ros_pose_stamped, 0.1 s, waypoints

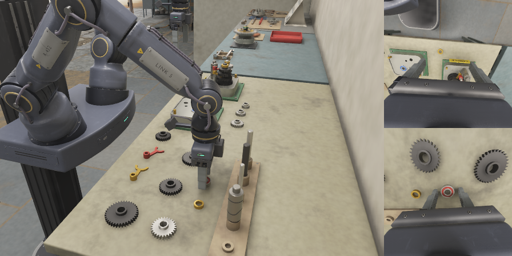R 534 -188 870, 0 0 -100, -8 100 0, 51. L 283 377 1068, 0 0 -100, 0 100 0, 110. Base. Camera 679 -784 1358, -25 84 -49, 96 29 0
right_pose: {position: {x: 0.5343, y: -0.1877, z: 0.8703}, orientation: {x: -0.042, y: 0.999, z: 0.002, w: 0.002}}
right_gripper: {position: 0.0508}
left_pose: {position: {x: 0.2829, y: 0.3767, z: 1.0682}, orientation: {x: 0.000, y: -1.000, z: 0.000, w: 0.001}}
left_gripper: {position: 0.1100}
base: {forward: 0.0000, left: 0.0000, turn_left: 0.000}

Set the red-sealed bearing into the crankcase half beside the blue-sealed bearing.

right_pose: {position: {x: 0.5344, y: -0.1880, z: 0.8696}, orientation: {x: -0.040, y: 0.999, z: 0.002, w: -0.001}}
right_gripper: {position: 0.0108}
left_pose: {position: {x: 0.2831, y: 0.3772, z: 1.0680}, orientation: {x: 0.000, y: -1.000, z: 0.000, w: 0.000}}
base: {forward: -0.0004, left: 0.0001, turn_left: 0.000}
